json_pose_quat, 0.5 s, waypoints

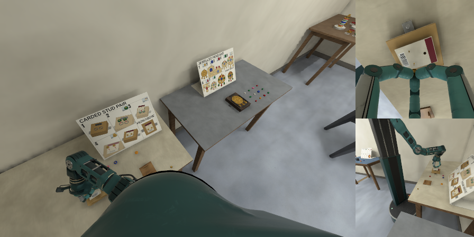R 294 394 71, 0 0 -100, 91 -42 0, 5, tips 0 -12 136, 9 5 136, -8 5 136. Base. Camera 102 -13 852, 58 -10 -81, -17 -99 0
{"arm": {"position": [0.294, 0.394, 0.071], "rotation": [0.002, -0.841, -0.541, 0.000], "gripper": 0.005, "thumb": [0.000, -0.012, 0.136], "index": [0.009, 0.005, 0.136], "middle": [-0.008, 0.005, 0.136]}, "base": [0.000, 0.000, 0.000]}

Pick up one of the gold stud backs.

{"arm": {"position": [0.293, 0.395, 0.050], "rotation": [0.003, -0.841, -0.540, 0.000], "gripper": 0.000, "thumb": [0.000, -0.009, 0.134], "index": [0.006, 0.002, 0.133], "middle": [-0.005, 0.003, 0.134]}}
